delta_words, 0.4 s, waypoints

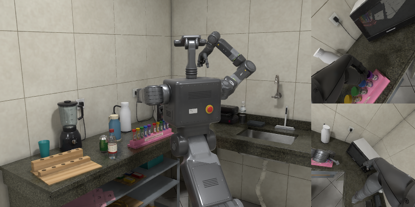R 339 141 2077, 0 100 0, -40 0 92, 96, tips 15 -12 123, 21 106 124, 4 106 125, -13 107 122, -28 104 102. L 76 542 2163, 0 100 2, 49 2 -87, 0, tips 14 -44 123, 24 -49 125, 6 -51 124, -9 -40 61, -21 -40 55. Base. Camera 681, 0 19 98, 100 1 0

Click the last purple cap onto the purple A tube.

R down 1 away 1 tipaway 0 L down 17 near 3 tipnear 1t505473486i496514493m500512493r499499496l500499497 B500500500
